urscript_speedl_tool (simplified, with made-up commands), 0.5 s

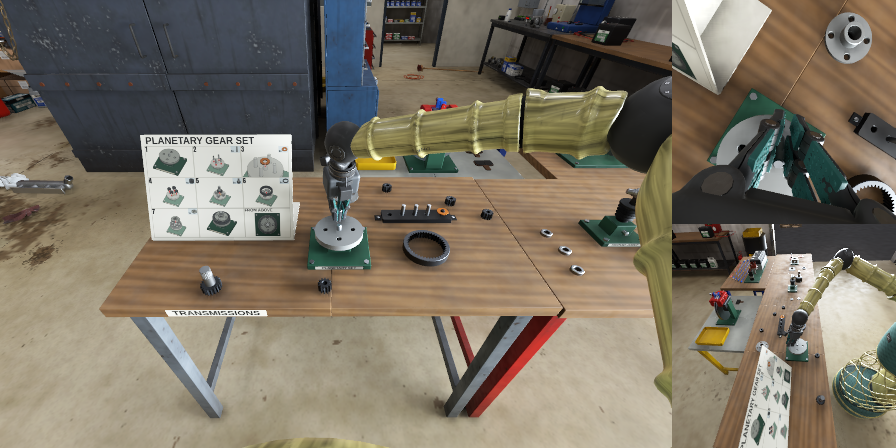R 4 494 655, -6 97 24, 96 0 27, 11. Base. Camera 1448, 0 64 77, 100 0 0

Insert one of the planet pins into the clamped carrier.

speedl(in_tool([0.006, 0.000, 0.007, 0.00, -0.28, -0.01]), a=5)
rq_move(254)
set_base([0.000, 0.000, 0.000])
